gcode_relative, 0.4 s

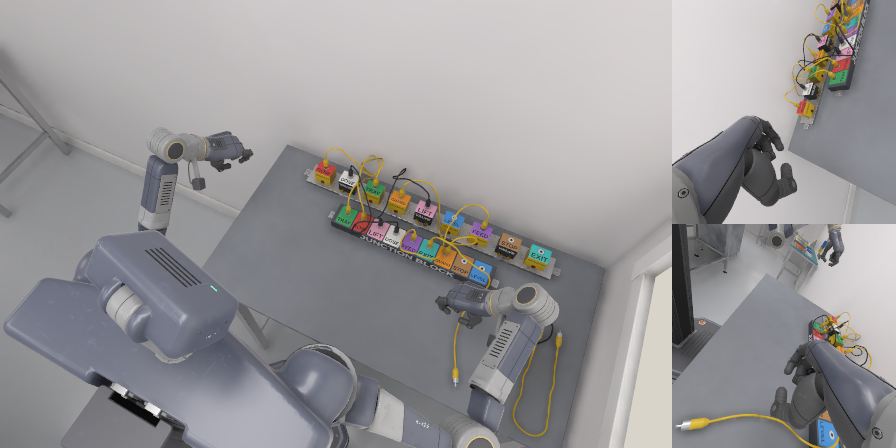R 408 -388 143, -10 5 -99, 16 99 3, 11, tips 18 29 106, 18 66 108, 6 43 74, -10 40 66, -21 39 60. L 521 290 228, 23 14 -96, -77 64 -9, 10, tips 17 -29 106, 17 -65 108, 6 -43 74, -10 -40 66, -22 -39 60. Base. Camera -15 -319 1236, 42 24 -87, 45 -89 -3

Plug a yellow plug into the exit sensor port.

T1 G91 G1 X-26.9 Y-26.9 Z-36.3 A1.2 B11.5 C12.3 S10.8
